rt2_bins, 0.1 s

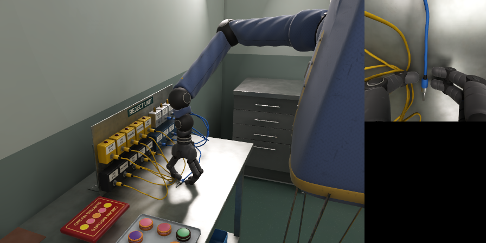R 597 -222 3, 1 3 -100, -99 13 0, 24, tips 0 -24 158, 15 23 160, -15 23 160. Base. Camera 148 821 689, 37 -86 -35, -92 -39 -2

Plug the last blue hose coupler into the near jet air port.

0 128 128 128 128 128 128 217 128 130 128 128 126 128 128 126 128 128 128 128
